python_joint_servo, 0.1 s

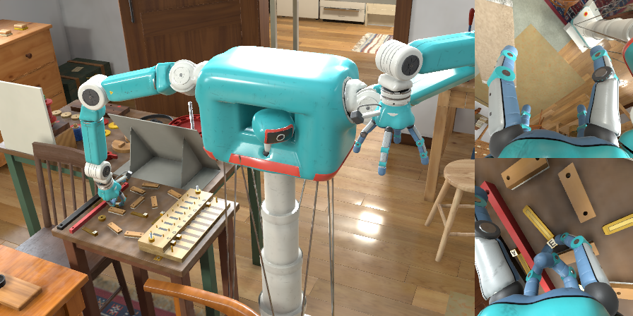R joints 33 81 -119 81 100 -24 -11, 54 -643 17, -35 -8 -93, 90 23 -36, 67, tips 0 -97 106, 11 0 123, 0 -17 79, -11 0 123. L joints 14 123 14 123 -48 94 -51, 269 379 559, 0 0 -100, 1 -100 0, 126, tips 0 73 123, 73 0 123, 0 -73 123, -73 0 123. Torso joints 632. Base. Camera 1318 573 1162, -76 -41 -50, -45 89 -6
right.servo_j([0.572, 1.411, -2.075, 1.408, 1.745, -0.418, -0.195])
right.gripper.move(0.067)
right.move_thumb(0.000, -0.097, 0.106)
right.move_index(0.011, 0.000, 0.123)
right.move_middle(0.000, -0.017, 0.079)
right.move_ring(-0.011, 0.000, 0.123)
left.servo_j([0.237, 2.142, 0.249, 2.142, -0.835, 1.634, -0.891])
left.gripper.move(0.126)
left.move_thumb(0.000, 0.073, 0.123)
left.move_index(0.073, 0.000, 0.123)
left.move_middle(0.000, -0.073, 0.123)
left.move_ring(-0.073, 0.000, 0.123)
torso.move(0.632)
base.move(0.000, 0.000, 0.000)

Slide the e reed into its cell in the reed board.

right.servo_j([0.642, 1.520, -2.098, 1.536, 1.653, -0.453, -0.135])
right.move_thumb(0.000, -0.098, 0.105)
right.move_index(-0.004, 0.000, 0.115)
right.move_ring(0.003, 0.000, 0.116)
left.servo_j([0.241, 2.138, 0.247, 2.143, -0.837, 1.637, -0.890])
